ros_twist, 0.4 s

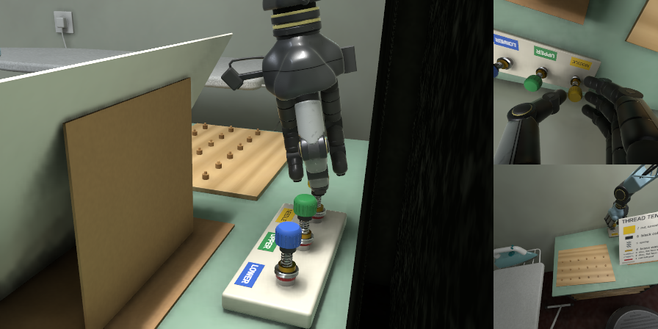R 801 40 858, 20 1 -98, -12 99 -2, 32, tips 0 -29 176, 30 22 177, 0 27 178, -30 24 177. Camera 843 -566 1077, -21 92 -34, 97 23 2

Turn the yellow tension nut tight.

twist: {linear: {x: 0.001, y: -0.004, z: -0.002}, angular: {x: 0.00, y: 0.00, z: 1.44}}
gripper: {position: 0.035}
thumb: {thumb_x: 0.000, thumb_y: 0.004, thumb_z: 0.001}
index: {index_x: 0.000, index_y: 0.002, index_z: 0.001}
middle: {middle_x: 0.000, middle_y: 0.000, middle_z: 0.000}
ring: {ring_x: 0.000, ring_y: 0.002, ring_z: 0.001}
